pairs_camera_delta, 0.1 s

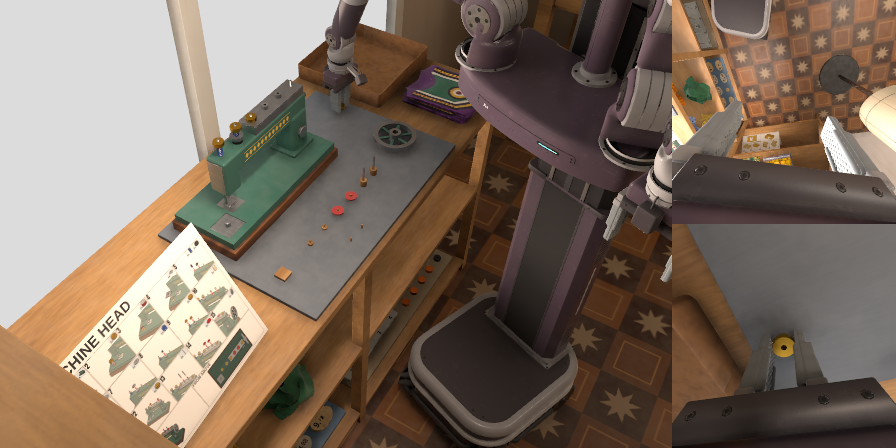R 13 -340 1944, 0 68 74, -65 56 -51, 25. L 466 40 1047, 1 68 73, 60 58 -55, 94. Base. Camera 1230, -1 -68 -73

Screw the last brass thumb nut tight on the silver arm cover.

R: position x=-5 y=-9 z=-22 rotation rx=+0.0 ry=-3.3 rz=-3.6 grip=-25 | L: position x=+0 y=+0 z=+0 rotation rx=+0.1 ry=+0.0 rz=+0.0 | base forward=+0 left=+0 turn_left=+0.0
